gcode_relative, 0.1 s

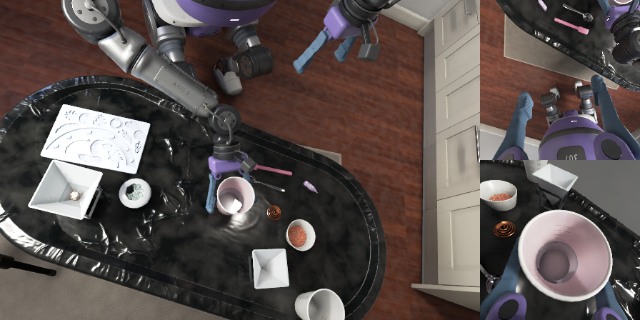R 685 -282 598, 81 -14 -57, -17 -99 1, 100. L 512 -46 853, 0 0 -100, 0 -100 0, 100. Camera 763 -483 1270, -23 36 -90, 42 87 24

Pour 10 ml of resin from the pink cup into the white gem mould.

T1 G91 G1 X2.2 Y0.1 Z-1.6
